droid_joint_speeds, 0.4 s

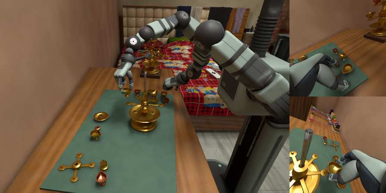R joints 128 15 48 78 18 -35 -42, 570 4 184, -19 17 -97, 69 73 0, 21, tips 13 15 105, 12 61 105, 5 38 53, -8 36 47. L joints 129 -16 70 116 47 26 45, 344 -197 89, -8 -50 -86, -99 16 0, 36, tips 13 -6 105, 13 -72 106, 6 -37 62, -8 -34 55. Torso joints 618. Base. Camera 508 693 547, -2 -87 -50, -100 1 2

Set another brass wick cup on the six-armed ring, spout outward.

[-0.04, -0.02, 0.00, 0.00, -0.04, 0.00, -0.04, 0.92, 0.000, 0.000, 0.000, 0.000, 0.000, 0.000, 0.000, 0.000, 0.000, 0.000, 0.000, 0.000, -0.06, -0.01, -0.06, -0.11, -0.07, -0.01, -0.11, 0.56, 0.000, 0.000, 0.000, 0.000, 0.000, 0.000, 0.000, 0.000, 0.000, 0.000, 0.000, 0.000, 0.000, 0.000, 0.000, 0.000]
